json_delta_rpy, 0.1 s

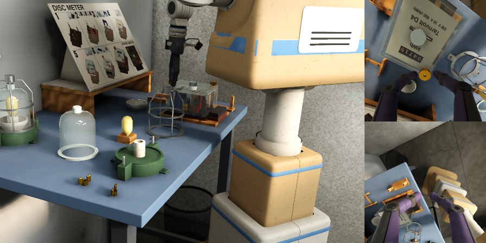R 303 -177 230, 0 0 -100, -96 -27 0, 15, tips 0 -16 146, 0 15 147. L 405 134 126, 2 5 -100, -95 31 0, 32, tips 0 25 146, 0 -24 147. Base. Camera -777 726 413, 84 -45 -31, -46 -89 5

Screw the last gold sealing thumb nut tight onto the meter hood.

{"left": {"position": {"x": -0.4, "y": -0.5, "z": 0.5}, "rotation": {"roll": -0.8, "pitch": 0.4, "yaw": 2.0}, "grip": 0.20, "thumb": {"thumb_x": 0.0, "thumb_y": -5.1, "thumb_z": 0.0}, "index": {"index_x": 0.0, "index_y": 4.6, "index_z": 0.1}}}
